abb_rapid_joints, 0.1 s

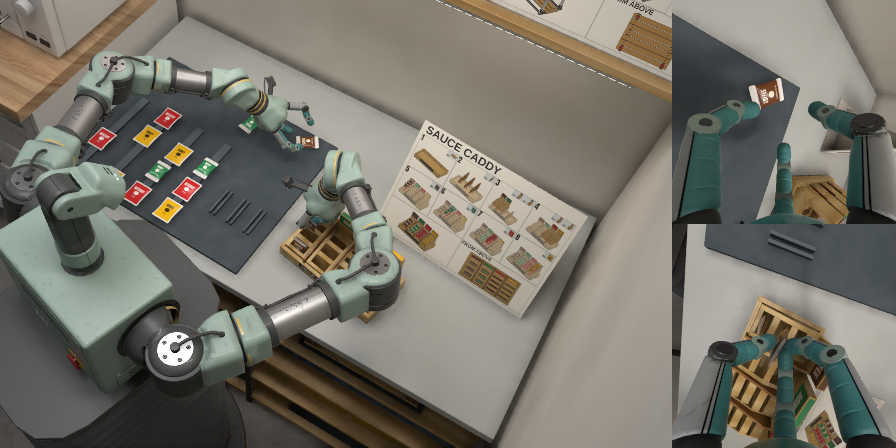R joints 92 22 -100 85 -102 84 -146, 534 -43 124, -7 23 -97, 100 4 -6, 8, tips 0 -19 147, 8 5 145, -5 6 146. L joints 81 37 -99 73 -105 39 11, 709 190 83, 54 -38 -75, 76 -17 63, 61, tips 0 39 147, 34 -19 147, -33 -19 147. Torso joints 346. Base. Camera -181 -671 1575, 43 34 -84, 71 -70 9
T_ROB_R: MoveAbsJ [92.2,22.2,-100.1,84.9,-101.5,84.3,-146.2], vmax, fine, tool0;
T_ROB_R: g_MoveTo 8.0;
T_ROB_R: Set_thumb [0.0,-18.7,146.5];
T_ROB_R: Set_index [7.8,5.4,145.1];
T_ROB_R: Set_middle [-5.5,5.5,146.2];
T_ROB_L: MoveAbsJ [81.4,37.4,-98.9,73.3,-105.0,38.7,10.6], vmax, fine, tool0;
T_ROB_L: g_MoveTo 61.4;
T_ROB_L: Set_thumb [0.0,39.0,146.6];
T_ROB_L: Set_index [33.6,-19.4,146.7];
T_ROB_L: Set_middle [-33.2,-19.2,146.9];
Set_torso [346.3];
Set_base [0.0,0.0,0.0];

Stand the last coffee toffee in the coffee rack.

T_ROB_R: MoveAbsJ [91.9,21.9,-100.8,84.5,-101.9,84.2,-148.7], vmax, fine, tool0;
T_ROB_R: g_MoveTo 0.0;
T_ROB_R: Set_thumb [0.0,-12.7,144.2];
T_ROB_R: Set_index [4.8,2.4,143.1];
T_ROB_R: Set_middle [-0.9,0.2,143.1];
T_ROB_L: MoveAbsJ [78.8,36.1,-98.7,69.7,-108.2,30.1,1.9], vmax, fine, tool0;
T_ROB_L: g_MoveTo 61.6;
T_ROB_L: Set_thumb [0.0,39.2,146.7];
T_ROB_L: Set_index [33.7,-19.5,147.0];
T_ROB_L: Set_middle [-33.3,-19.2,147.0];
